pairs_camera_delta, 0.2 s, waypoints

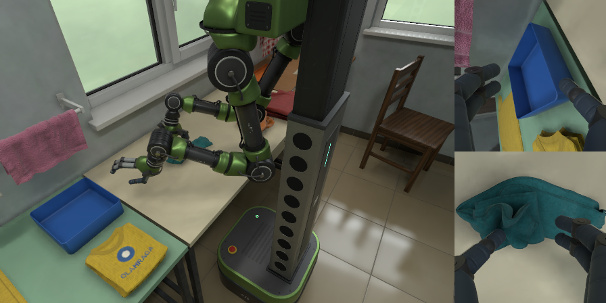R -220 -25 1283, 16 59 79, 44 -76 48, 59, tips 0 -39 145, 12 38 146, -12 37 146. L -378 87 1000, -88 32 35, 47 60 65, 70, tips 0 44 146, 12 -44 147, -12 -43 147. Base. Camera 979, -3 -78 -62

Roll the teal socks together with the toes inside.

R: position x=-5 y=-5 z=-12 rotation rx=-3.1 ry=-0.8 rz=+1.1 grip=+7 thumb thumb_x=+0 thumb_y=-4 thumb_z=+0 index index_x=+0 index_y=+4 index_z=+0 middle middle_x=+0 middle_y=+4 middle_z=+0 | L: grip=-1 thumb thumb_x=+0 thumb_y=+0 thumb_z=+0 index index_x=+0 index_y=+0 index_z=+0 middle middle_x=+0 middle_y=+0 middle_z=+0 | base forward=+0 left=+0 turn_left=+0.0
